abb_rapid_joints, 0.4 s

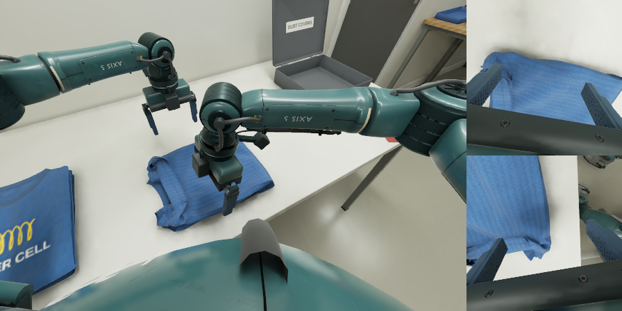R joints 84 7 -91 100 -92 82 -34, 351 75 928, -7 12 -99, -81 -59 -2, 110. L joints 88 35 -94 72 -90 85 -108, 564 227 924, -1 0 -100, 57 -82 -1, 110. Torso joints 398. Base. Head 6 49. Camera 107 8 1323, 66 7 -75, 10 -99 0
T_ROB_R: MoveAbsJ [84.5,7.4,-91.5,99.9,-92.3,81.9,-33.8], vmax, fine, tool0;
T_ROB_R: g_MoveTo 109.7;
T_ROB_L: MoveAbsJ [88.0,34.9,-94.5,71.8,-89.7,84.8,-108.1], vmax, fine, tool0;
T_ROB_L: g_MoveTo 110.0;
Set_torso [397.6];
Set_base [0.0,0.0,0.0];
Set_head [5.8,48.7];

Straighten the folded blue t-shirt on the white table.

T_ROB_R: MoveAbsJ [82.8,10.8,-91.1,102.1,-95.1,78.7,-18.8], vmax, fine, tool0;
T_ROB_L: MoveAbsJ [86.9,28.8,-94.4,65.3,-89.9,84.0,-108.4], vmax, fine, tool0;
Set_base [0.2,-0.2,0.0];
